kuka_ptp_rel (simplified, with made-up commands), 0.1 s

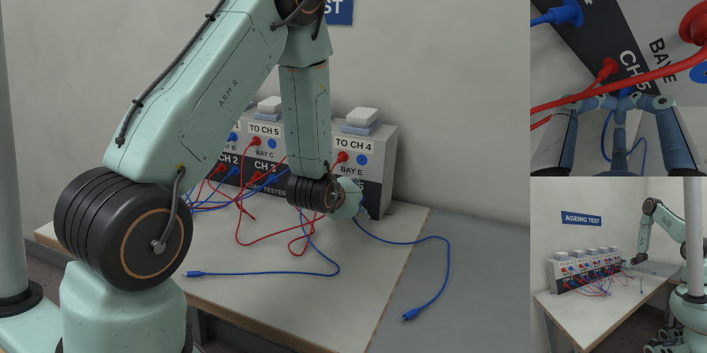R joints 5 34 130 -10 -53 63, 537 -12 52, 85 7 -52, 32 -85 41, 0, tips 0 -9 133, 5 3 131, -7 6 134. Torso joints 218. Base. Camera -275 -399 546, 71 56 -43, 61 -79 -3

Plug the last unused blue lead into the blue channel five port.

PTP_REL {A1 0.51, A2 2.23, A3 -0.02, A4 -0.96, A5 -5.83, A6 -0.71}
GRIP(9.7)
